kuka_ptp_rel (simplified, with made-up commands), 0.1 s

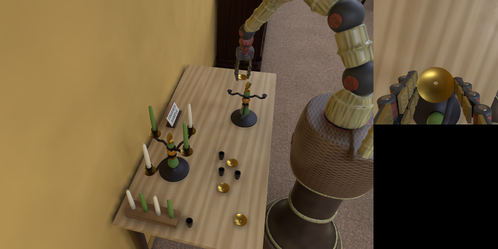R joints 40 38 29 76 0 37 27, 530 -412 191, 0 0 -100, -92 -39 0, 53. Torso joints 419. Base. Camera 301 999 1177, 28 -66 -70, -94 -35 -5

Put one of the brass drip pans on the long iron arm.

GRIP(48.1)
